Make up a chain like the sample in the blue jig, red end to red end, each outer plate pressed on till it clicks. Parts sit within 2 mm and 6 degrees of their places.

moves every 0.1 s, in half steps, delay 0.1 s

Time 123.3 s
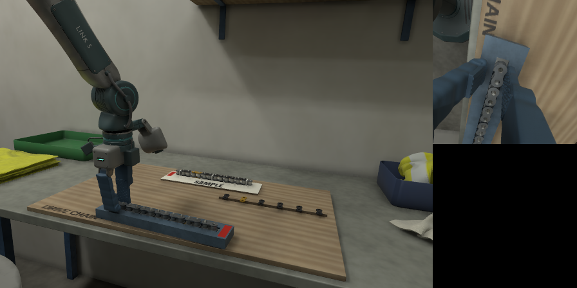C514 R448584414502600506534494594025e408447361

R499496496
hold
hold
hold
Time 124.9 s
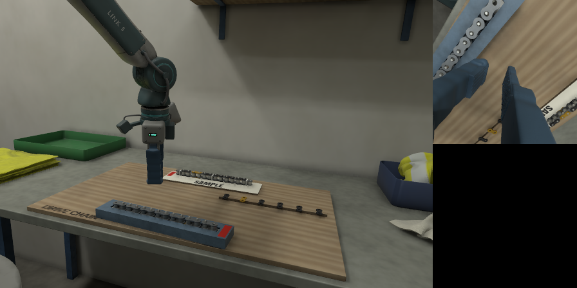C514 R467570425498599511486488598025e415449363

R552494531504460501500
R553496529506460501500
R554498529506460502500
R553500529506460502500
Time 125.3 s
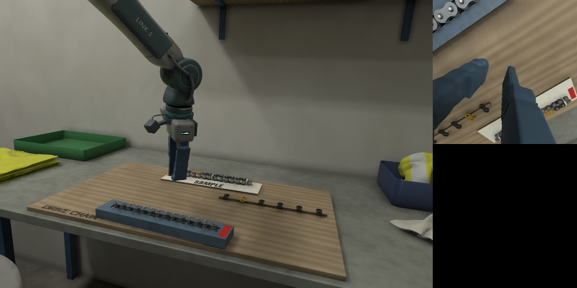C514 R479569432494599513459485590025e423453368

R552502531504460502500
R552502531503460502500
R553504529503460502500
R554508528505460504500
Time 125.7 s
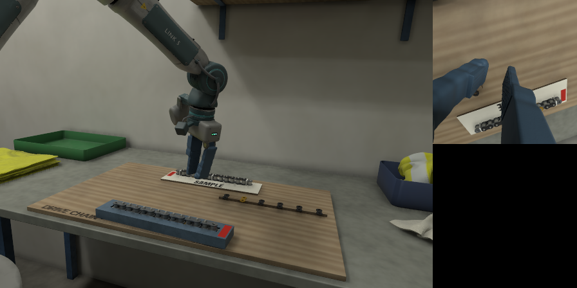C514 R490570438488598513436482575025e433460375

R553512530505460504500
R554514531503462503500
R553520530503462503500
R549526528502462503500
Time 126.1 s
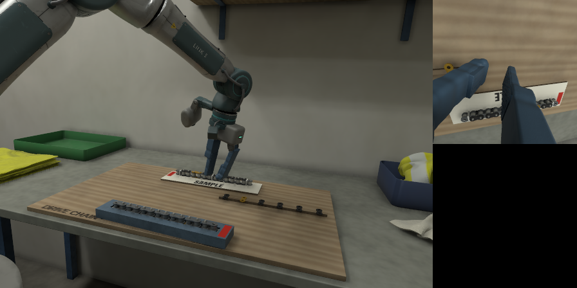C514 R501573444482598511418478553025e445470382

R543536524502466503500
R533542520503474501500
R519538511502486499500
R505526502
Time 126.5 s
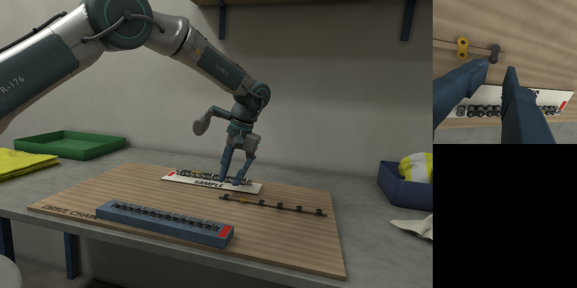C514 R510580449477597508408476532025e454484389

R499510498500500500500
R497504499500500500500
hold
hold
